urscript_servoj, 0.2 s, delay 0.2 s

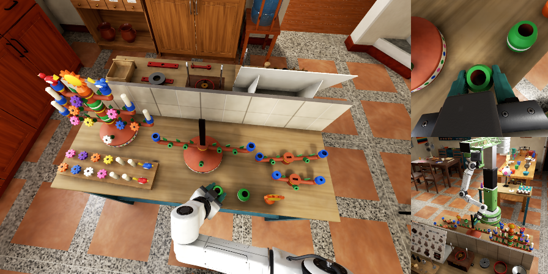R joints 31 28 -132 93 -14 -98 124, 626 214 28, 62 -26 -74, -39 -92 0, 45. Torso joints 599. Base. Head 20 63. Camera 502 217 720, 43 16 -89, 35 -94 0
servoj([0.5327, 0.4872, -2.3084, 1.6256, -0.2429, -1.7177, 2.1722])
rq_move(133)
set_torso([0.599])
set_base([0.000, 0.000, 0.0000])
set_head([0.3523, 1.0998])

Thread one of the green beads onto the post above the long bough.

servoj([0.5960, 0.6085, -2.3621, 1.8115, -0.2090, -1.7494, 2.0986])
rq_move(167)
